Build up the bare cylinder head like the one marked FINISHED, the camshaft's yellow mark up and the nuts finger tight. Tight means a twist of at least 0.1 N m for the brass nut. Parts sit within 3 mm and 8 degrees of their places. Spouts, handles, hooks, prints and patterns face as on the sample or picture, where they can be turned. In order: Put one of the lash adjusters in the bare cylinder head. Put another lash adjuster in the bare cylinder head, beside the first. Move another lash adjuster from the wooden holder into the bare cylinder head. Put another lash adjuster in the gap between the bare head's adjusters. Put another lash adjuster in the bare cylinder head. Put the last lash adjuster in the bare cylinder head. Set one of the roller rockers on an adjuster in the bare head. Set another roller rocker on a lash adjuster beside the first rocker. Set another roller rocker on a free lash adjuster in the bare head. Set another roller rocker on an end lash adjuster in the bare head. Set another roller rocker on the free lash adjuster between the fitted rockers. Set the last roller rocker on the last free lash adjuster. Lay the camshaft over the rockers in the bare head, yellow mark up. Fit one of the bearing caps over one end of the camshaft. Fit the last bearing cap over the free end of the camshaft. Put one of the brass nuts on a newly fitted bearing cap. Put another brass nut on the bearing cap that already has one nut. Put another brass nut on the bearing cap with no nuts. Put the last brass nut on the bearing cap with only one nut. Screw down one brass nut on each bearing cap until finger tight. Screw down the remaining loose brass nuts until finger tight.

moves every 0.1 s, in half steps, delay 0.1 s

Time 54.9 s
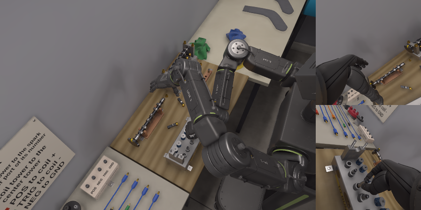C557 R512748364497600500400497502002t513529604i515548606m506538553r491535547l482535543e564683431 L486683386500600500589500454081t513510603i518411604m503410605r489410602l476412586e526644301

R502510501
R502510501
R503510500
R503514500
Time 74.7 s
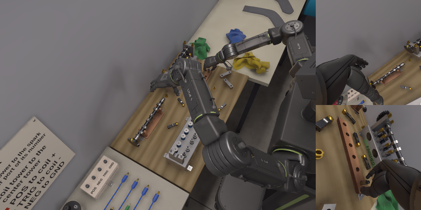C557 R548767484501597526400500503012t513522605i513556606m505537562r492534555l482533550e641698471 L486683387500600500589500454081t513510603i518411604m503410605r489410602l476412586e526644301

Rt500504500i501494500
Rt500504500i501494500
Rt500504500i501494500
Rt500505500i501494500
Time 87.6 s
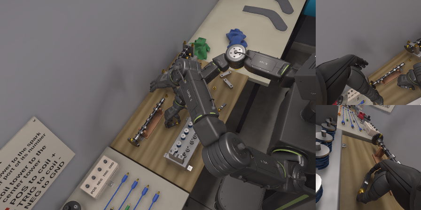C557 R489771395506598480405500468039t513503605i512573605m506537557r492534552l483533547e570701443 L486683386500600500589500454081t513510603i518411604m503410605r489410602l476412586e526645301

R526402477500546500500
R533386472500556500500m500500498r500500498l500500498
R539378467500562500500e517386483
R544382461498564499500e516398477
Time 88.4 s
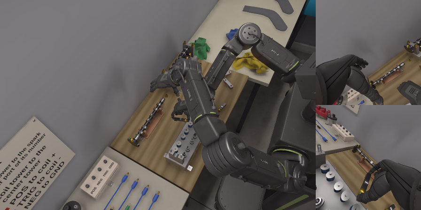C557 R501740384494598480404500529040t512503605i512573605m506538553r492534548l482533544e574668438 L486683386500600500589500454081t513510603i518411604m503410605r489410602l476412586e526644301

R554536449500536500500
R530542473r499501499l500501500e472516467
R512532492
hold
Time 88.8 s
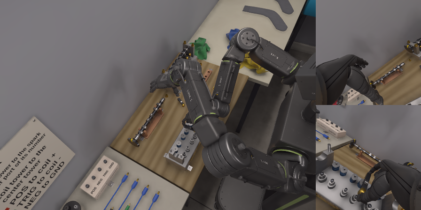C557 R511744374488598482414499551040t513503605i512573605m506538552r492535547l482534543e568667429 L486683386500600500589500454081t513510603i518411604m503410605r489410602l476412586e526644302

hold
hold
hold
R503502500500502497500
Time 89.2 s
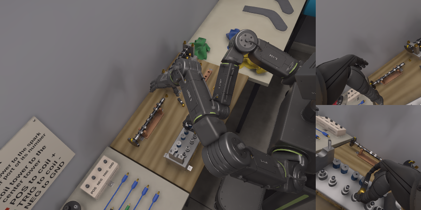C557 R511746374489598482414500552040t513503605i512573605m506538552r491535547l482534543e568668429 L486683386500600500589500454081t513510603i518411604m503410605r489410602l476412586e526644301

R502508501500504497500
R502510501498506496500
R502510501
R502510501
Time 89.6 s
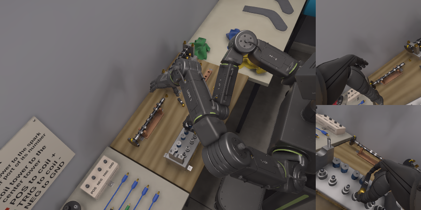C557 R511748374490598482415501553040t513503605i512573605m506538552r491535547l482534543e567669428 L486683386500600500589500454081t513510603i518411604m503410605r489410602l476412586e526644301

R503510500
R503512500
R503510500
R503508500
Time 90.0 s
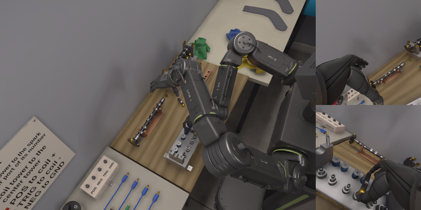C557 R511750374490598482416502554040t513503605i512573605m506538552r491535547l482534543e566670428 L486683386500600500589500454081t513510603i518411604m503410605r489410602l476412586e526644301

hold
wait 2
Rt500510500i501490500
R502502501t500499500i500499500
Ri500501500
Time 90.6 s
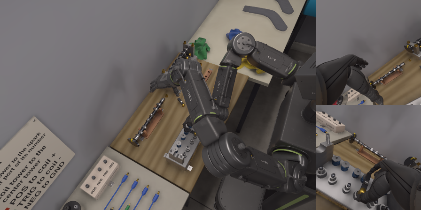C557 R511751374490598482416502554040t512503605i512573605m506538552r491535547l482534543e566671428 L486683386500600500589500454081t513510603i518411604m503410605r489410602l476412586e526644301

Rt500499500i500502500
Rt500499500i500502500
R503494500t500498500i500502500
R503482500t500493500i500509500m500499504r500500502l500500501
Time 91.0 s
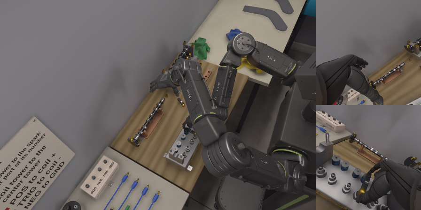C557 R511751374490598482416502554044t513501605i512575605m506538552r491535547l482534543e566671428 L486683386500600500589500454081t513510603i518411604m503410605r489410602l476412586e526644301

R502468501500502500500m500498506r500499503l500499504
R501454508500506500500t500497500m500499507r500498507
R500444523500510500500m500500505r500499505l500499502e522466510
R497438552500514500500m500500504l500500501e535462526
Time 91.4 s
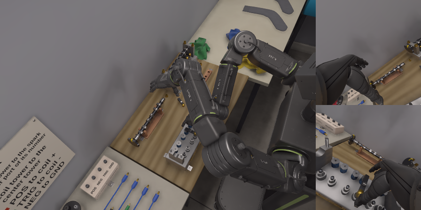C557 R511747375490598482417502555054t512494605i512584605m506536558r491534550l482534546e567669429 L486683386500600500589500454081t513510603i518411604m503410605r489410602l476412586e526644301

R494436580500518500500r500500502l501500501
R493440600502520501500t500499500l500500502
R492448612502522501500r500500502
R490462618502522501500l500500501e550490553
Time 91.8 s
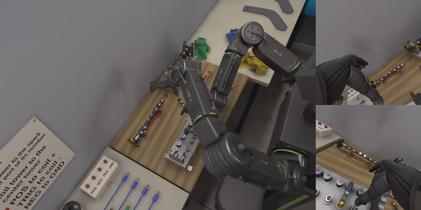C557 R510736386488598483422502563053t512495605i512584605m506536562r491534554l482533548e575663435 L486683386500600500589500454081t513510603i518411604m503410605r489410602l476412586e526644301

R490476621502522501500l501500501e547498551
R490500621500524500500m500500501e536510545
R491526616500524500500
R492558602502524501500l500500501
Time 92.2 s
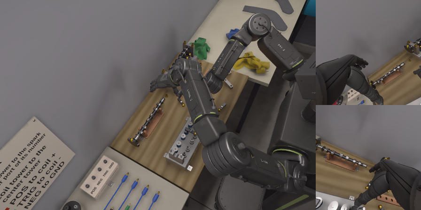C557 R508732407486598485431501573054t512494605i512584605m506536562r491534556l482533549e583662444 L486683386500600500589500454081t513510603i518411604m503410605r489410602l476412586e526644301

R495582586502524501500
R495598573503524500500e483556515
R495602563503522500500e478558508
R496594553502520501500e480562509
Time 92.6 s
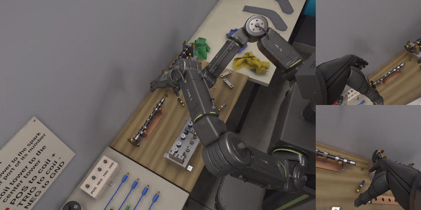C557 R506744423484598487443502582053t512494605i512584605m506536563r491534556l482533550e584670450 L486683386500600500589500454081t513510603i518411604m503410605r489410602l476412586e526644301

R498580544502516501500e487570516
R501560534502512501500
R501544524502510501500
hold
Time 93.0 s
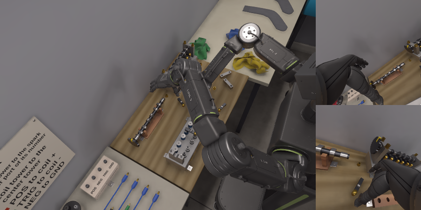C557 R505759432483598489451501587053t512494605i512584605m506536563r491534556l482533550e581681452 L486683386500600500589500454081t513510603i518411604m503410605r489410602l476412586e526644301

R502510504
hold
hold
hold
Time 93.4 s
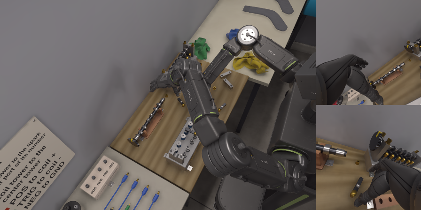C557 R505762433482598490454500589053t512494605i512584605m506536563r491534556l482533550e581683452 L486683386500600500589500454081t513510603i518411604m503410605r489410602l476412586e526644301

R498510499
R495522496
R492532494
R491536492502502501500
R494534495
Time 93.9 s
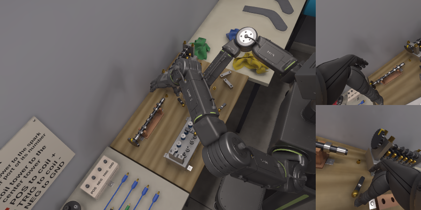C557 R504765433482598490454500589053t512494605i512584605m506536563r491534556l482533550e579685451 L486683386500600500589500454081t513510603i518411604m503410605r489410602l476412586e526644301

R498530496
R500526497
R501522498
R501514498
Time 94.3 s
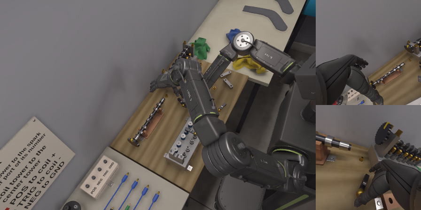C557 R503771433481598491454500589053t512494605i512584605m506536563r491534556l482533550e577689450 L486683386500600500589500454081t513510603i518411604m503410605r489410602l476412586e526644301

hold
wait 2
Rt500502500i500498500
Rt500504500i500496500
Rt500504500i500496500
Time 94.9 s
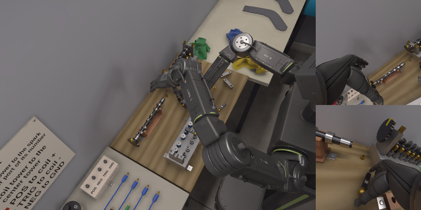C557 R503773432481598491454500589053t513495605i512584605m506536563r491534556l482533550e577691450 L486683386500600500589500454081t513510603i518411604m503410605r489410602l476412586e526644301

Rt500504500i500496500
Rt500504500i500496500
Ri500496500
Rt500503500i500496500
Rt500503500i500496500
Rt500503500i500496500
Rt500502500i500497500
Rt500509500i500491500m500500498r500500498l501500499
Rt500516500i501484500m500500497l501500498
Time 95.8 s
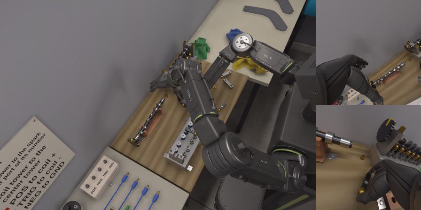C557 R503773432481598491454500589041t513502605i512575605m506536563r491534556l482533550e577691450 L486683386500600500589500454081t513510603i518411604m503410605r489410602l476412586e526644301

R501496498t501519499i502482499r500500497
R501486498t501519499i502481499m500500497l501500498
R503472497500498500500m500500497r500500498l500500498e503480500
R504456485500494500500t501519499r500500498e504466498
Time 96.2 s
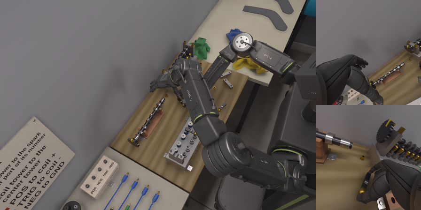C557 R503772432481598491454499589039t512504605i513573606m506536559r491534553l482533548e577690450 L486683386500600500589500454081t513510603i518411604m503410605r489410602l476412586e526644301

R504440470500488500500i501481498m500500497r500500498l500500498
R505424450500482500500
R505410437500480500500m500500497r500500498l500501498
R507402428500476500500
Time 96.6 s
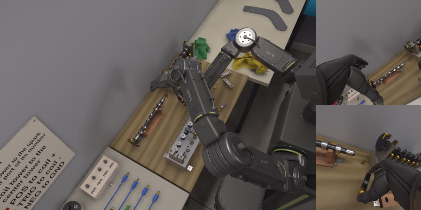C557 R503761427482598490448499585039t512503605i513573605m506536556r492534551l482533546e578684450 L486683386500600500589500454081t513510603i518411604m503410605r489410602l476412586e526644301

R506400423500476500500e505440484
R507406415500474500500t502519499m500501499r500501498l500501498e500442477
R507418405500474500500e492448468
R509440394498474499500
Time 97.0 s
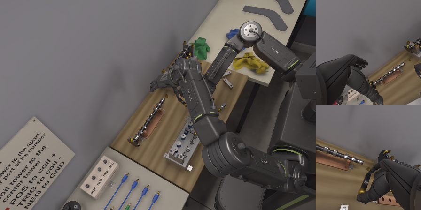C557 R504745413483598487436499577039t513503605i513573605m506537554r492534549l482535544e579674447 L486683386500600500589500454081t513510603i518411604m503410605r489410602l476412586e526644301

R509460384498474499500
R510482377498474499500m500501499r500501499
R508494375500476500500e457494442
R510504374500476500500e455498435
